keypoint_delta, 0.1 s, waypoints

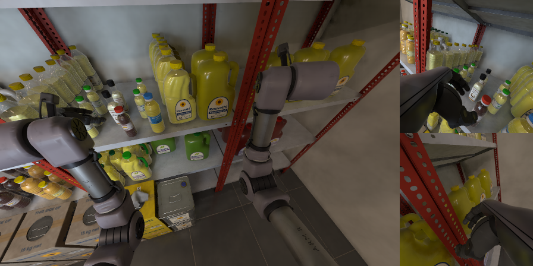R 227 238 450, -40 61 68, 86 0 50, 46, tips 15 16 124, 23 77 126, 5 77 126, -11 40 66, -27 38 60. L -343 287 329, 31 61 73, 92 1 -40, 46, tips 15 -16 124, 23 -78 125, 5 -77 125, -11 -40 66, -27 -38 60. Base. Camera 1632, 0 74 67, 100 0 0

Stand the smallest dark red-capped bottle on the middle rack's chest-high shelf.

R500501500496500498504499502t500500500i500500500m500500500r500500499l500500500 L503492481505500496497501501t500499500i500500500m500500500r500500500l500500500 B500500500
